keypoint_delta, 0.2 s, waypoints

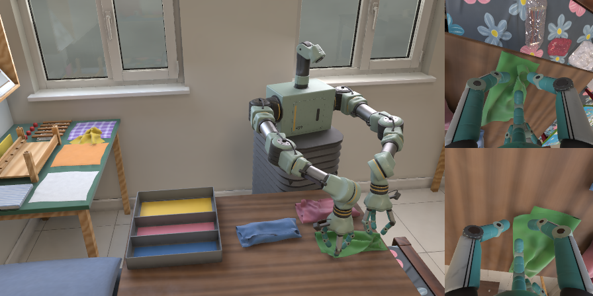R 383 929 1002, 0 100 0, 22 0 98, 37, tips 0 -27 147, 23 13 147, -23 13 147. L 546 916 1078, 3 98 -20, 79 -14 -59, 34, tips 0 25 146, 22 -13 147, -22 -13 147. Base. Camera 973, -1 47 88, 100 2 0

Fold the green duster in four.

R501503501499499495501499504t500500500i500500500m500500500 L501502500503499497496501502i500500500m500500500 B500500500
